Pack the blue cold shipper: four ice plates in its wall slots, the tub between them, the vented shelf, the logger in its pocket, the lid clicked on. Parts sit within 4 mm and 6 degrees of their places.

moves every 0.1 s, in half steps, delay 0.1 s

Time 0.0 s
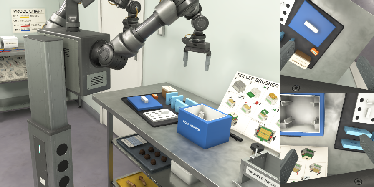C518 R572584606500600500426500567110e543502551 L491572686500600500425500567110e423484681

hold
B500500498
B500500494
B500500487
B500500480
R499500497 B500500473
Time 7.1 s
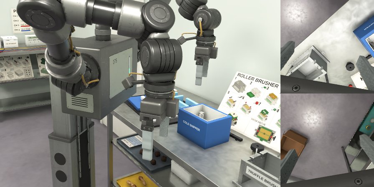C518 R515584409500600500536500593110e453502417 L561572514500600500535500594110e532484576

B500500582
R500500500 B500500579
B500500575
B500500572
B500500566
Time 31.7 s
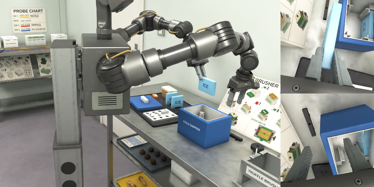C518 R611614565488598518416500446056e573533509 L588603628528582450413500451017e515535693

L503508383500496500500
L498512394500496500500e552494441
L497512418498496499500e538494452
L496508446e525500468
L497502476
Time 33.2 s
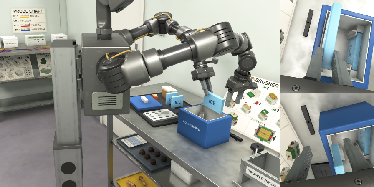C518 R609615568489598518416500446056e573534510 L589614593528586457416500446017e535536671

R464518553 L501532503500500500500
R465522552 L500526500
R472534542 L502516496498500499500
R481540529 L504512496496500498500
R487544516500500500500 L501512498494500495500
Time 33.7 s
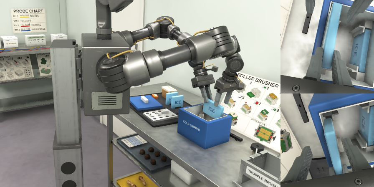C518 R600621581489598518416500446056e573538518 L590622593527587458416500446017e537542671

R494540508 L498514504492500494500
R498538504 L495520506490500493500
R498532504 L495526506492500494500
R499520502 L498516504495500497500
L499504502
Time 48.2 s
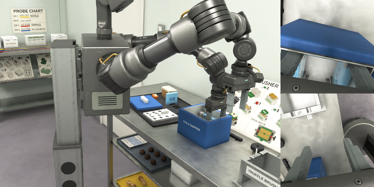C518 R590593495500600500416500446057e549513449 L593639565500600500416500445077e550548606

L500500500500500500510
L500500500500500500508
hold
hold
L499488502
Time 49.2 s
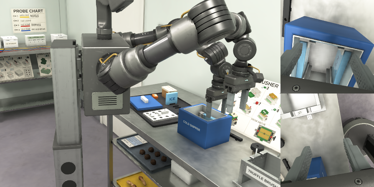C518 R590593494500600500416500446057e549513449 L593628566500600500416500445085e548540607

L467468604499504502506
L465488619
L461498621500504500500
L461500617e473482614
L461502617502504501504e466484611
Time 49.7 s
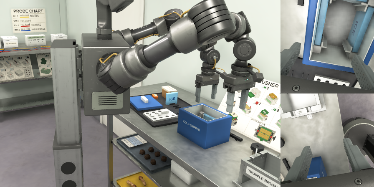C518 R590593495500600500416500446057e549513449 L585619591501600500415500447091e546530636

L461504617501504503500e462490606
L462504620
L462506620500504500500
L462508620500504500503
L461508617
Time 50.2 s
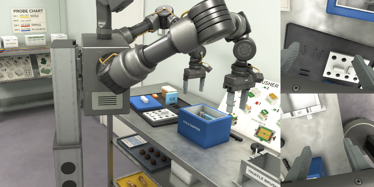C518 R590593495500600500416500446057e549513449 L574620626501600500413500451098e535528664

L463510618502502501500
L463512618502504501500e436504578
L463512618500504500500e433506571
L462514620500504500500e432512569
L461516617e434516560
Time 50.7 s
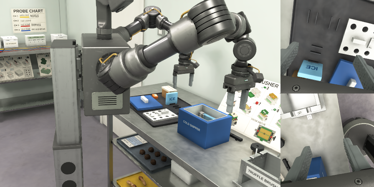C518 R590593494500600500416500446057e549513449 L564623657500600500412500453098e519530687

L461518617502504501500
L465526608e443536552
L472540591500502500500e455548545
L478552565e473548531
L488550532
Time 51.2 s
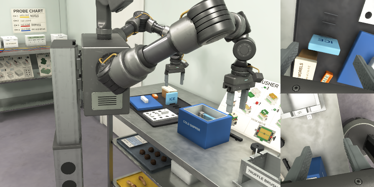C518 R589593495500600500416500446057e549513449 L556630683500600499410500456098e503538702

L497534510
hold
L501502498
hold
hold
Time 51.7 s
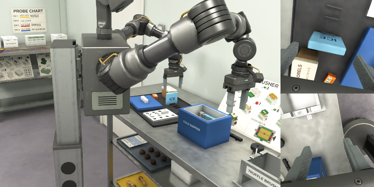C518 R590593494500600500416500446057e549513449 L555637687500600500410500456098e501543704

L501518498500502500497
L501536498502502501490e507532504
L501542498
L500536500
L498522499
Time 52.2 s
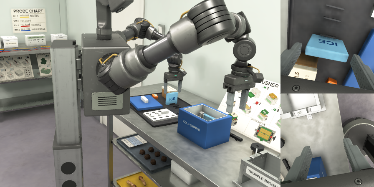C518 R590593495500600500416500446057e549513449 L555644687500600500410500457088e503548705

L498508499
hold
L500498500500500500460
L500500500500500500460
L500500500500500500460
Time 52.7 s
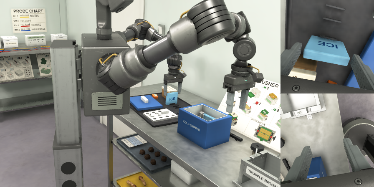C518 R589593495500600500416500446057e549513449 L555646687500600500410500457088e504549705

L500500500498500499460
L500500500498500499490
L500500500500500500490
L500500500500500500490
hold
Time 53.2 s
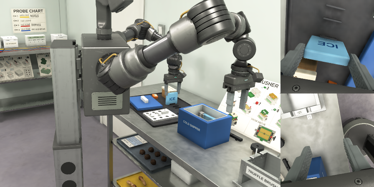C518 R589593495500600500416500446057e549513449 L555646687500600500410500457077e503549705

hold
hold
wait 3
L500480500
L500456500
L501424498
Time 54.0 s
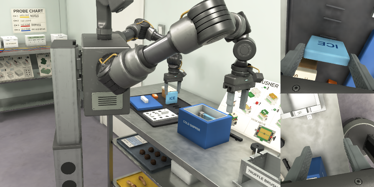C518 R590593495500600500416500446057e549513449 L555645687500600500410500457077e503549705

L500400496
L503388486
L508390466502498501500e504428475
L519410436e525424459
L529432407499496502500e543438450
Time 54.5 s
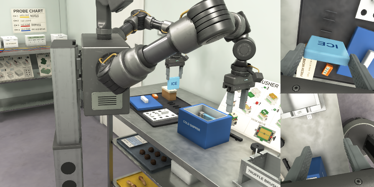C518 R589593495500600500416500446057e549513449 L556617682501600500410501456077e500535703

L532450393499496502500e550450445
L533456387500496500500e551446434
L531462386500496500500e552454432
L529466385498496499500e553466430
L526476383498496499500e555476431
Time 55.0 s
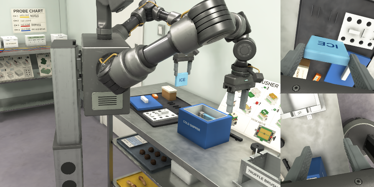C518 R590593495500600500416500446057e549513449 L564605653500600501412500452077e513520687

L525484380500496500500e557484428
L525492380500496500500e558490422
L523498379500496500500e555496418
L521502378498494499500e551500416
L518506379e549504413
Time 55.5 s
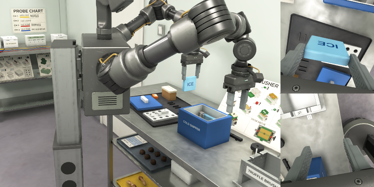C518 R590593495500600500416500446057e549513449 L570602621500600501414500449077e527516666

L517510387498496499500e544506413
L514512397500496500500
L510510422
L507506447
L504502475498498499500
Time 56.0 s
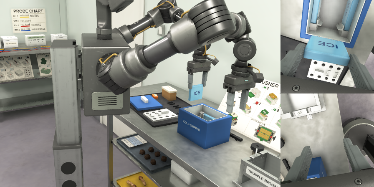C518 R590593494500600500416500446057e549513449 L574605595500600501416500446077e538518644

hold
hold
hold
L498514499504500496500
L495528497508500488500
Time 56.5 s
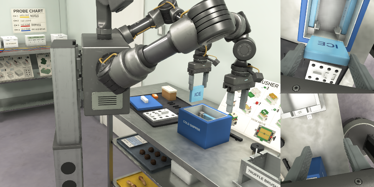C518 R590593495500600500416500446057e549513449 L574605593500600500416500445077e539518642

L491544500510502485500
L492552503510500485500
L491556504508500488500
L494550504
L497538501
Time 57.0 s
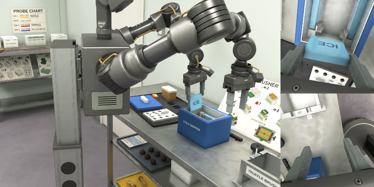C518 R590593495500600500416500446057e549513449 L573618593512599508417515446077e542523639

L500526500
L496514498499500502500
L495510497498500504500
L500510500494500508500
L506512505491500513500
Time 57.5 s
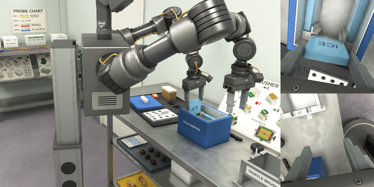C518 R590593495500600500416500446057e549513449 L572623593511599508417513446077e544528639

L508522506490500515500
L509532505491500513500
L505544503
L502552501
L498548499
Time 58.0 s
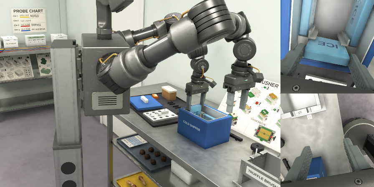C518 R590593495500600500416500446057e549513449 L574632594500600500416500446077e546535642

L500538500
L499520502
hold
hold
L500498500
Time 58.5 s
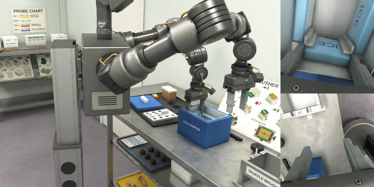C518 R590593495500600500416500446057e549513449 L574639594500600501416500446077e548542642

L500500500500500500510
L500500500500500500508
hold
hold
L500496500
L500478500
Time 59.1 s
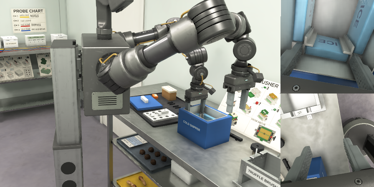C518 R590593495500600500416500446057e549513449 L574639594500600501416500446085e548542642

L499454502e488462501
L498422508e479442510
L494404521e470432523
L487424561499502502500e463444555
L482460603499504502497
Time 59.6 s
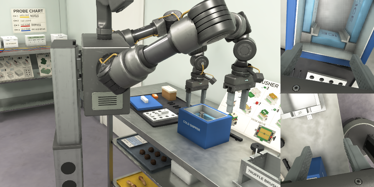C518 R590593494500600500416500446057e549513449 L574624596500600500416501446085e544531645

L478488628499504502500
L478498632500504500500
L477504630500504500500
L477502625502504501500
L476504627502504501500e436502582
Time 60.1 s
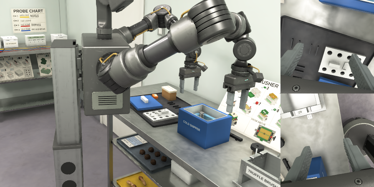C518 R590593495500600500416500446057e549513449 L568620627500600500414500449082e531527670

L475506629500504500500e433502576
L476508631500504500500
L478510628500504500500
L476512627502504501500
L476514627502504501500
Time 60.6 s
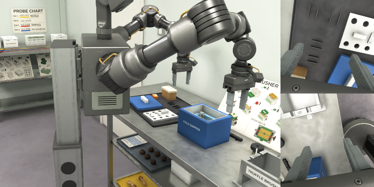C518 R589593495500600500416500446057e549513449 L563621661500600499412500453082e514529691

L476516627503504499500
L474518626501504498500
L473518628500504500500e452534538
L475522624502504501500e463532528
L479536613502504501500
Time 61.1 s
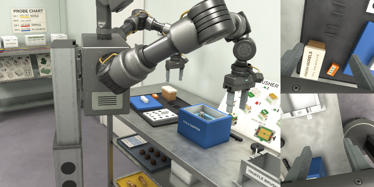C518 R590593494500600500416500446057e549513449 L557625692500600499410500455082e499536704

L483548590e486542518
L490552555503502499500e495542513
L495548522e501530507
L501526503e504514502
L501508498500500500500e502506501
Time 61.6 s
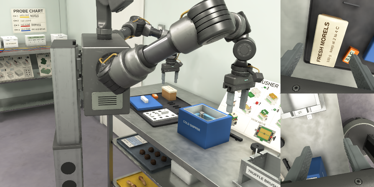C518 R590593495500600500416500446057e549513449 L552638715500600500409500458082e496546708

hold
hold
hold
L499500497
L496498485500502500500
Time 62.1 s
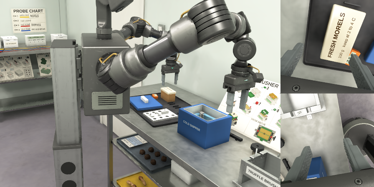C518 R590593495500600500416500446057e549513449 L552639715500600500409500458082e496547708

L493500470
L489512463500502500500
L488526467500502500500
L492536480e496532507
L499540493
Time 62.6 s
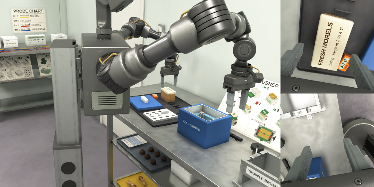C518 R589593494500600500416500446057e549513449 L550641708500600500409500459082e495548709

L500538500
L500532500
L500518500
hold
hold
